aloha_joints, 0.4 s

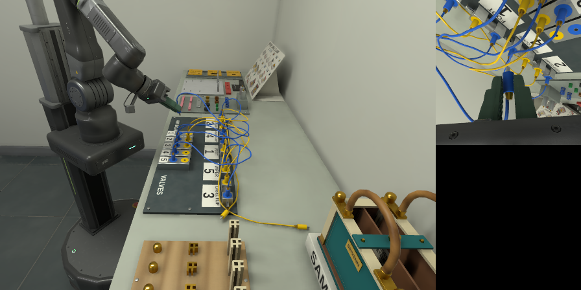R joints -2 6 122 68 43 -137, 358 128 193, 39 65 -66, -91 15 -39, 12. Torso joints 490. Camera 946 -493 570, -46 71 -53, 82 57 4
[-0.038, 0.110, 2.130, 1.181, 0.754, -2.387, 0.11, 0.490]

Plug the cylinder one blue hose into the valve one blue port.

[-0.065, 0.307, 2.296, 1.477, 0.719, -2.564, 0.00, 0.490]
